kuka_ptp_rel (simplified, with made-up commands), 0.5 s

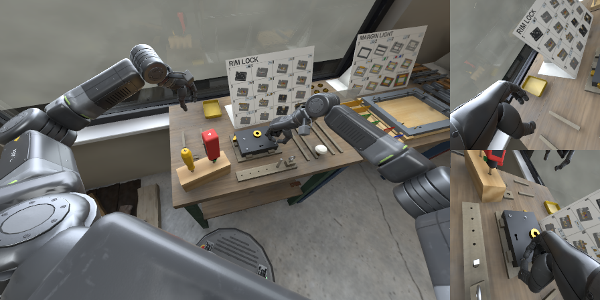R joints 75 21 -74 73 88 -67 -33, 536 -19 58, -5 -11 -99, 18 98 -12, 0, tips 17 36 106, 19 55 108, 7 44 67, -10 42 60, -21 41 55. L joints 66 68 -52 107 62 -73 36, 516 354 173, 0 0 -100, -100 -1 0, 46, tips 15 -17 124, 23 -77 125, 6 -77 126, -10 -40 66, -22 -39 59. Torso joints 259. Base. Head 21 51. Camera 98 29 557, 53 23 -81, 36 -93 -2

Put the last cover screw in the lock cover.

R: PTP_REL {A1 -0.08, A2 -0.33, A3 0.00, A4 -0.59, A5 -0.03, A6 0.08, A7 -0.31}
R: GRIP(0.1)
L: GRIP(45.7)
